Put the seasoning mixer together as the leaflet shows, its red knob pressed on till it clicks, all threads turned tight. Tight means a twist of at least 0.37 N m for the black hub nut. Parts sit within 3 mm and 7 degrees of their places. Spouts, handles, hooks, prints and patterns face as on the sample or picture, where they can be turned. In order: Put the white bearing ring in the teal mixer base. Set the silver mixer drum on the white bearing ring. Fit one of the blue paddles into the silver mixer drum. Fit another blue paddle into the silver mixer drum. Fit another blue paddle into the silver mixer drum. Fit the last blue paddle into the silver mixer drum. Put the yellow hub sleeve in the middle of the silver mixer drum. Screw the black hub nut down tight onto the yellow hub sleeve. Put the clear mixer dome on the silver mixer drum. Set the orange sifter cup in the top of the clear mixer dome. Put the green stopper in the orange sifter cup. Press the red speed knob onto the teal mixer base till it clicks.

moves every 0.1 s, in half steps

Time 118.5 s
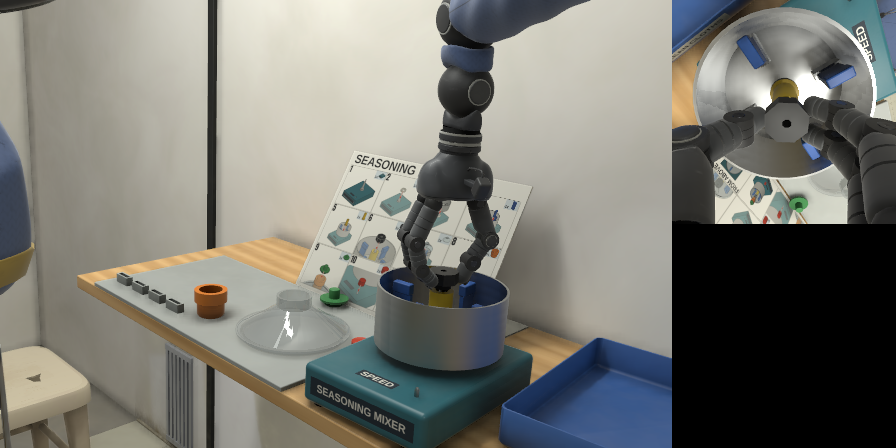C515 R543580511498600501401498484034t500472676i515528678m485529678e569462411

R496500499500596500500
R496500499500596500500e501512496
R496500499500594500500
R496500499500594500500
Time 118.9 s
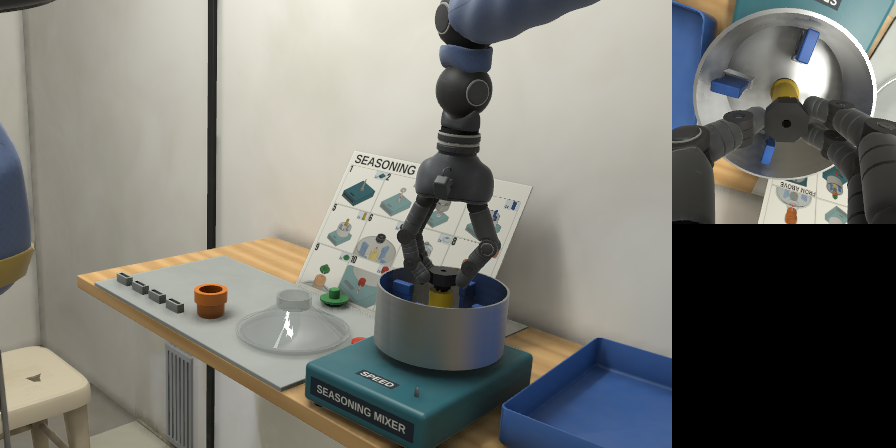C515 R543580511499600502415498552034t500472676i515528678m485529678e569464410

R494500499500594500500e500510500
R494500499500596500500
R494500501500596500500
R494500501500596500500e502510500
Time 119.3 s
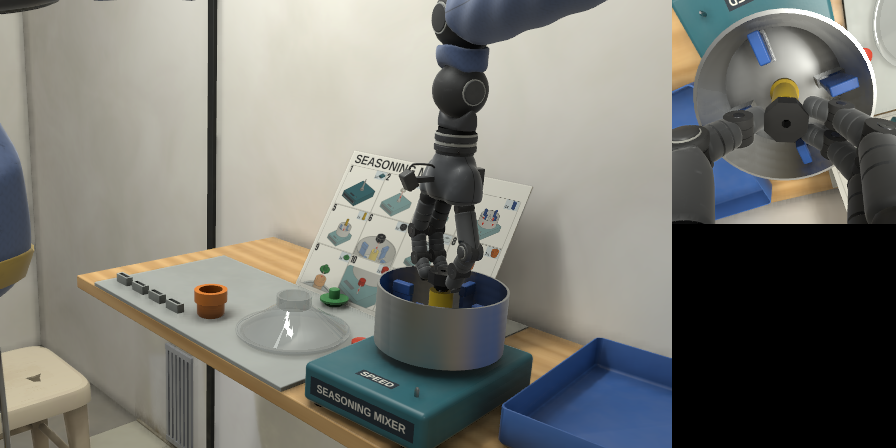C515 R543580511500600502470498595034t500472676i515528678m485529677e569466409

R494500501500594500500
R494500501500594500500
R496500501500594500500e500508502
R496500501500592500500e500496502
